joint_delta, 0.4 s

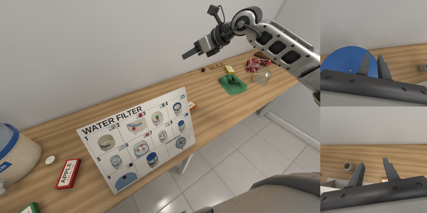R joints 62 64 -45 100 -100 61 0, 566 -286 364, 66 38 -65, 50 -87 0, 47. L joints 23 97 -21 97 -81 41 -3, 504 495 364, 76 -9 -64, -12 -99 0, 20. Torso joints 483. Base. Camera 116 -23 577, 66 -20 -73, -29 -96 0

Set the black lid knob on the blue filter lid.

R500500500501501500500500 L538402550522399608540500 B500500500
